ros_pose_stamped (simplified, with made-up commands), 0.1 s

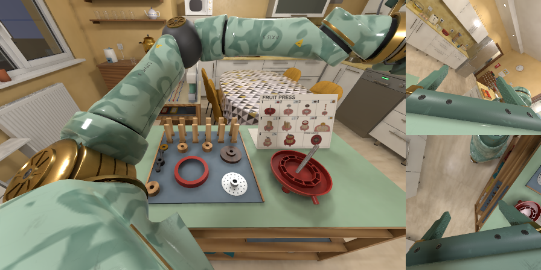R 390 -271 378, 0 0 -100, 0 100 0, 110. L 591 -50 540, 42 -91 0, -75 -34 57, 110. Base. Head 50 40. Camera 133 65 563, 49 59 -64, 76 -64 0
right_pose: {position: {x: 0.3898, y: -0.2711, z: 0.3783}, orientation: {x: 0.001, y: -1.000, z: -0.001, w: 0.001}}
right_gripper: {position: 0.1100}
left_pose: {position: {x: 0.5911, y: -0.0501, z: 0.5402}, orientation: {x: 0.681, y: -0.184, z: 0.456, w: 0.542}}
left_gripper: {position: 0.1100}
base: {forward: 0.0000, left: 0.0000, turn_left: 0.000}
head: {pan: 0.871, tilt: 0.698}

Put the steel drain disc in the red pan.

right_pose: {position: {x: 0.3899, y: -0.2711, z: 0.3782}, orientation: {x: 0.001, y: -1.000, z: 0.000, w: 0.001}}
left_pose: {position: {x: 0.5605, y: -0.0431, z: 0.5137}, orientation: {x: 0.625, y: -0.387, z: 0.469, w: 0.489}}
base: {forward: 0.0001, left: 0.0001, turn_left: 0.000}
